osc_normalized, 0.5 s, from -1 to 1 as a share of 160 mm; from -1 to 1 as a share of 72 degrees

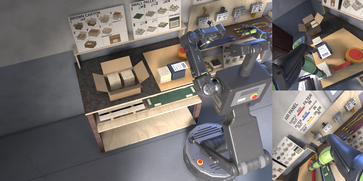R 465 -301 320, 52 84 -15, 84 -54 -9, 96, tips 15 -12 123, 21 106 124, 4 106 125, -13 107 122, -28 104 102. L 454 50 255, 24 -5 -97, -2 -100 5, 91, tips 15 7 124, 21 -97 127, 4 -101 125, -13 -102 122, -28 -101 104. Base. Camera -742 839 1481, 62 -15 -77, -30 -95 -6

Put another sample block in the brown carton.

[0.000, 0.000, 0.000, 0.000, 0.000, 0.000, -1.00, 0.000, 0.000, 0.000, 0.000, 0.000, 0.000, 0.000, 0.000, 0.000, 0.000, 0.000, 0.000, 0.000, 0.000, 0.000, -0.240, -0.097, -0.050, 0.093, 0.017, 0.006, -0.91, 0.000, 0.000, 0.000, 0.000, 0.000, 0.000, 0.000, 0.000, 0.000, 0.000, 0.000, 0.000, 0.000, 0.000, 0.000, 0.000, 0.000, 0.000]
